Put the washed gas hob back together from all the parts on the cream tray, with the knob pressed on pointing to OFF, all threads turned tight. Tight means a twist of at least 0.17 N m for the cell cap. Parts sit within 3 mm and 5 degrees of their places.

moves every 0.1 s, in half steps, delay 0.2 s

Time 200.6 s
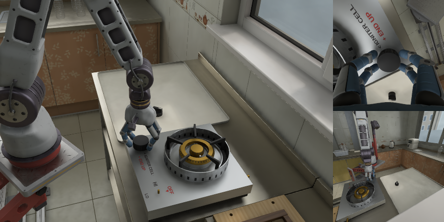C536 R485670441500600500401500513047t519468646i518532646m482532647r482468647e439525436

Rt500501500i500499500m500498500r500503499
Rt500505500i500495500m500495500r500506499
hold
Rt500504500i500495500m500495500r500505500
Rt500504500i500495500m500495500r500504500
Rt500504500i500501500m500499500r500504500
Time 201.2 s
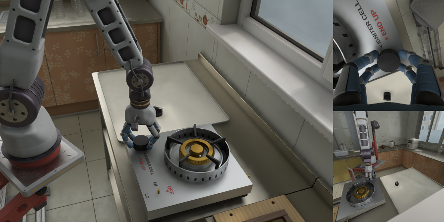C536 R485670441500600500401500511040t519473646i518528646m482528647r482473646e439525436

Rt500501500i500498500m500498499r500501500
Rt500503499i500493498m500492498r500506498
Rt500507498i500486496m500486496r500511497
Rt500509497i500485496m500484496r500513496
R500500500500508500500m500486496
R500500500500546500500
R500500500500588500500i500488497
R500500500500608500500
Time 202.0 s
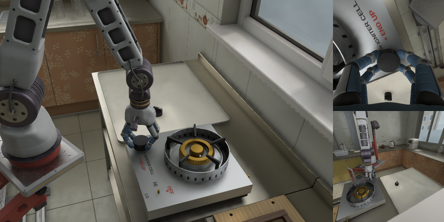C536 R485670441500600500403500525035t519475646i518526646m482526646r482475646e439525436

R500500500500612500500
R500500500500612500500
R501500502500612500500
R501500502500612500500
R501500502500612500500
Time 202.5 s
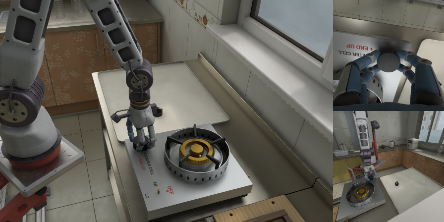C536 R485670441500600500471500596035t519475646i518526646m482525646r482475646e439525436

R500500500500612500500
R500500500500612500500
R501500502500612500500
R501500502500612500500
R501500502500612500500
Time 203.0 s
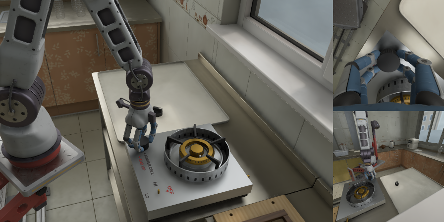C536 R485670441500600500568500573035t519475646i518525646m482525646r482475646e440525436

R500500500500612500500
R500500500500612500500
R501500502500612500500
R501500502500612500500
R501500502500612500500
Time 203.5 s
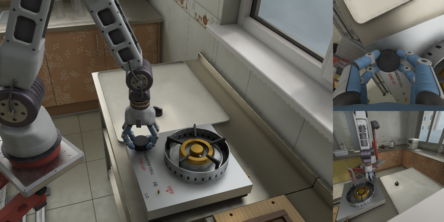C536 R485670441500600500598500478034t519475646i518525646m482525646r482475646e440525436

R501500502498612501500
R501500502498612501500
R501500502500612500500
R501500502499612498500
R503500500500612500500
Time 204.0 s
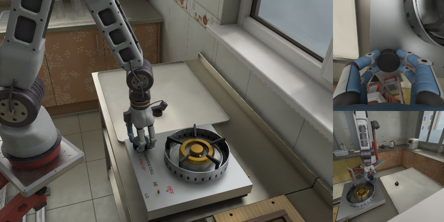C536 R485670441500600500530500405034t519475646i518525646m482525646r482475646e440525436

R503500500500612500500
R503500500500612500500
R501500502500612500500
R501500502500612500500
R502500499498604501500
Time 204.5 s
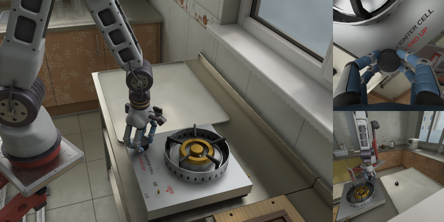C536 R485670441500600500433500426035t519475646i518525646m482525646r482475646e440525436

R502500499498566501500
R501500502500524500500
hold
hold
Rt500506499i500491498m500490498r500510498
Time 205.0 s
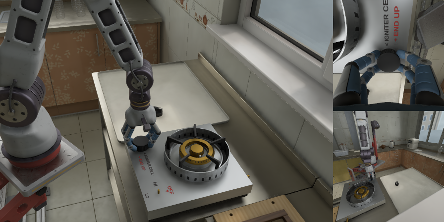C536 R485670441500600500405500467036t519475646i518526646m482527647r482475646e440525436

R502500499500500500500t500502499i500497499m500497499r500503499
Rt500499500i500501500m500501500r500499500
hold
R500500500t500499500r500499500
Rt500499500i500501500m500500499r500499500
Rt500497500i500503500m500502500r500497500
Rt500496500i500504500m500503500r500496500
Rt500497500m500503500
Ri500501500
R500500500500492500500
R500500500500452500500t500499500r500499500
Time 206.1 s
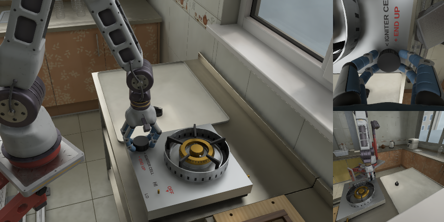C536 R485670441500600500405500467045t519470646i518531646m482531646r482470646e440525436

R500500500500410500500
R500500500500390500500
R500500500502386499500
R500500500502384499500
R500500500500384500500
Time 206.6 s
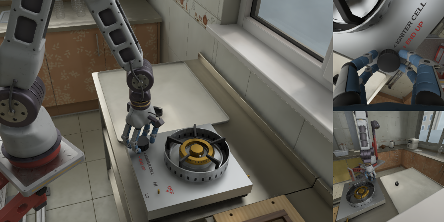C536 R485670441500600500455500411046t519469646i518531646m482531646r482469646e440525436

R500500500500384500500
R500500500500392500500
R500500500500432500500
hold
hold
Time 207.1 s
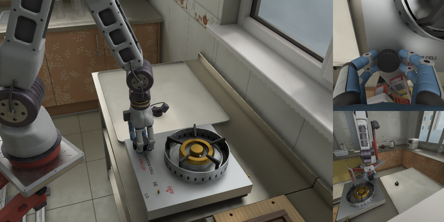C536 R485670441500600500545500411046t519469646i518531646m482531646r482469646e440525436

hold
Rt499503500i500497500m500497500r500503500
Rt499504500i500495500m500495500r500504500
Rr500504500
Rt500504500i500495500m500496500r500504500
Rt500504500i500495500m500500501r500499500
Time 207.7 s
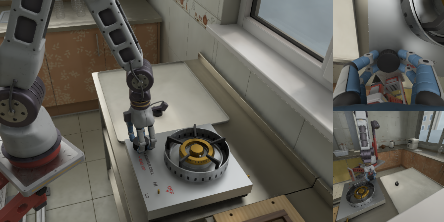C536 R485670441500600500546500411039t518472646i518527646m482528646r482472646e440525436

Rr500499500
Rt500501500i500496499m500495499r500504499
Rt500505498i500491497m500490497r500510498
R500500500500522500500i500492497m500491497r500509498
R500500500500566500500t500506498i500491497r500509498
R500500500500596500500m500492498
R500500500500606500500
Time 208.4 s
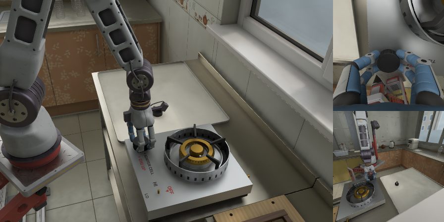C536 R485671441500600500534500406034t518474646i518524646m482526646r482473646e440525436

R500500500500606500500t500506499i500490498m500490498r500510498
R498500501500606500500t500507498i500489497m500488497r500511497
R498500501500584500500t500508498i500488497m500487497r500511497
R500500500500542500500
hold
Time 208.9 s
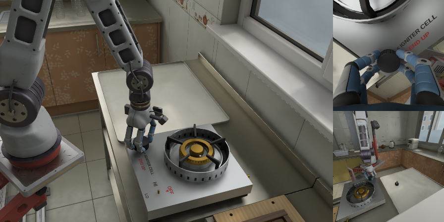C536 R485671441500600500443500418033t518475646i518524646m482526646r482475646e440525436

hold
Rt500506498i500491497m500490497r500508498
R501500502500506500500t500502499i500497499m500497499r500503499
Rt500499500i500501500m500501500r500499500
hold
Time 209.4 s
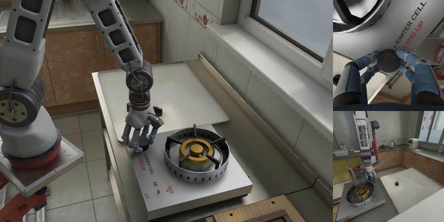C536 R485671441500600500437500423033t518475646i518524646m482527646r482475646e440525436

Rt500498500
Rt500498500i500501500m500499500r500499500
Rt500496500i500503500m500502500r500497500
Ri500503500m500503500r500496500
R498500501i500503500r500497500
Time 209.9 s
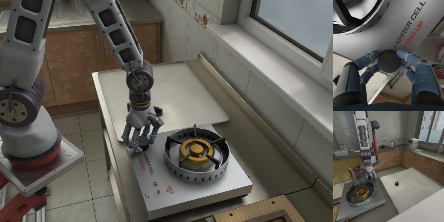C536 R486671441500600500435500424037t518473646i518526646m482529647r482473646e440525436

Rm500501500r500499500
hold
Ri500499500
Ri500501500
Rt500499501
Ri500502500r500499500
R500496500t500500501i500499501m500498500r500501501
R500470503t500502500i500496500m500496499r500503500
R501444512t500506498i500490498m500490498r500509498
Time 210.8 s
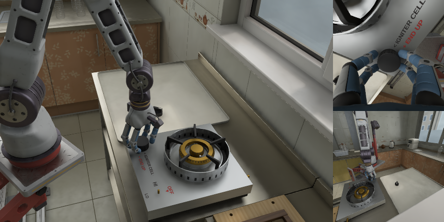C536 R485670441500600500434500424045t518469647i518531647m482532647r482469646e440525436

R508438537500498500500t500501500i500499500m500499500r500501500
R514448567498496501500i500502500
R518468599498494501500
R523486619500492500500
R524504627503490500500
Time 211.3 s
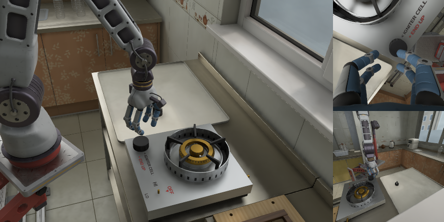C536 R488657455500600499436499423041t518471647i518528646m482529646r482472646e430522439

R523516629503490500500
R523526629500490500500
R523534626500490500500
R522544621503492500500
R522550611503494500500
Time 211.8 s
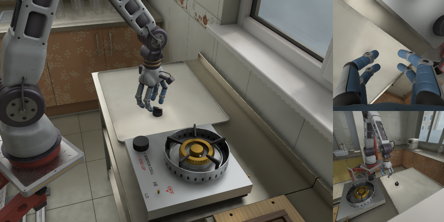C536 R493661490500600499444499417042t518471647i518529646m482529647r482471647e440528457

R515548582502496499500
R509542548502496499500
R504526522
hold
hold
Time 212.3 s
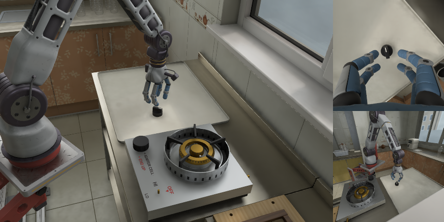C536 R496672509500600499447499415042t518471647i518529646m482529647r482471647e449537470

hold
hold
R502516499
R502536499
R501554502
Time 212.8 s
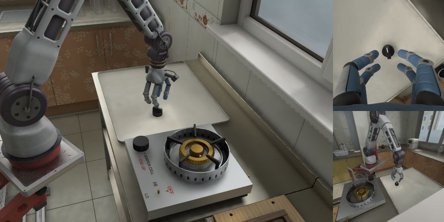C536 R496674509500600500447500415042t518471647i518529646m482529647r482471647e450538471

R501558502
R501550502
R500536500
R500520500
hold
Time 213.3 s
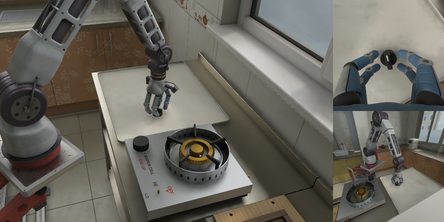C536 R496687509500600500447500415042t518471647i518529646m482529647r482471647e457545476

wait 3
Rt500504500i500497500m500497500r500503500
Rt500505500i500495500m500495500r500505500
Rt500505500
Rt500505500i500495500m500495500r500505500
Rt500505500i500496500m500495500r500505500
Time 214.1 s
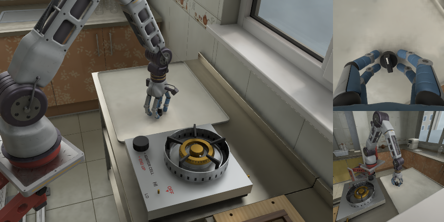C536 R496688509500600500447500415035t518475647i518526646m482526647r482474647e457545477

Rt500505500i500496500m500495500r500505500
Rt500505500i500496500m500495500r500505500
Rt500501500i500496500m500499500r500505500
Ri500499500r500501500
Rt500511496i500486495m500484495r500514495
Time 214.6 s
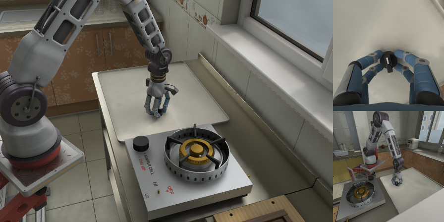C536 R496688509500600500447500415024t518481647i518521647m482521647r482480647e457545476

Rt500522490i500472487m500469486r500528486
Rt500528485i500462479m500461478r500538478
Rt500525487i500465480
hold
Rt499523488m500465480
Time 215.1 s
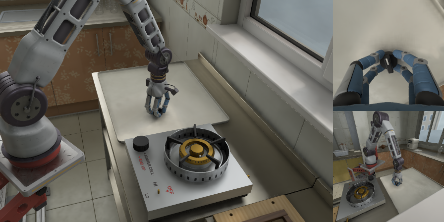C536 R496688509500600500447500415015t519486645i518517645m482517646r482484645e457545477

hold
hold
R498476494
R498450484
R499430456500496500500
R497426424500490500500
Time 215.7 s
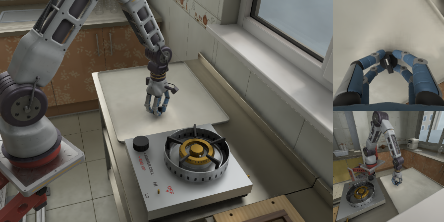C536 R496682508500600500447500415014t520487645i518516645m482516645r482484645e454542474

R497428401500486500500
R497438391500484500500
R495444385500482500500
R496448382498482501500
R496456380498480501500
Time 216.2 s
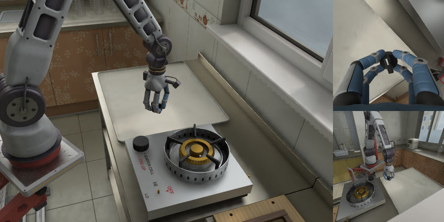C536 R496664482501600501459501409014t520487645i518516645m482516645r482484645e443528453

R496460380498478501500
R495464378498476501500
R496468377498476501500t498522489i501466481m501465480r501536480
R497474374499478498500
R497478374499478498500
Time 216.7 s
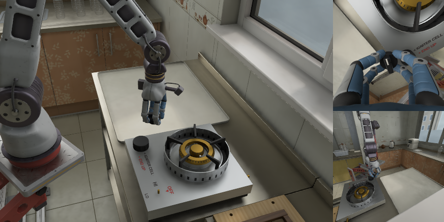C536 R495654449500600501478501402014t520487645i518516645m482516645r482484645e432522437

R496484372498478501500i501466481m501465480r501535480
R497492371498478501500i501466481m501465480r501535480
R498504373497480500500i501466481m501465480r501535480
R496516377497482500500i501466481m501465479r501535480
R496538390497484500500i501466481m501465479r501535480
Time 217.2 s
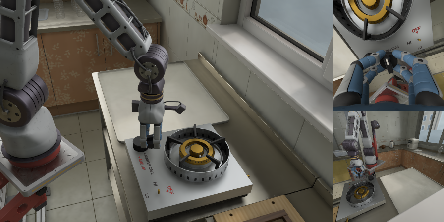C536 R495650414500600501498501400014t519486645i518516645m482516645r482484645e429521426

R498554408497488500500i501466481m501465479r501535480
R501560442498492501500i501466481m501465479r501535480
R501552472498494501500t498522489i501466481m501465479r501535480
R501532489i501466481m501465479r501535480
R500512497499500498500i501466481m501465479r501535480
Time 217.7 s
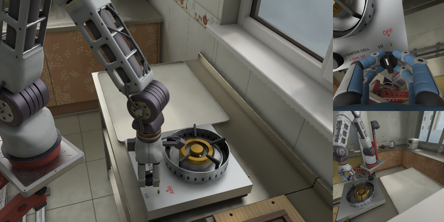C536 R494663394499600501508501400014t519486645i518516645m482516645r482484645e440526415

Ri502466481m502465479r502535480
Ri502466481m502465479r502535480
Ri502466481m502465479r502535480
Ri502466481m502465479r502535480
Ri502466481m502465479r502535480
Ri502466481m502465479r502535480
R504500499i502466481m502465479r502535480
R519504498500502500500i502466481m502465479r502535480
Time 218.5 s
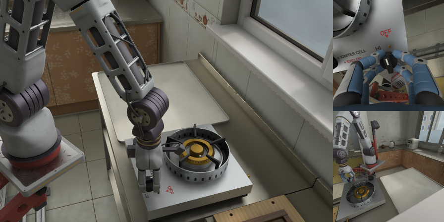C536 R494664394500600500508500400014t519486645i518516645m482516645r482484645e441527415

R532510498i502466481m502465479r502535480
R532512498500502500500i502466481m502465479r502535480
R522512499i502466481m502465479r502535480
R512510499i502466481m502465479r502535480
R503510500i502466481m502465479r502535480
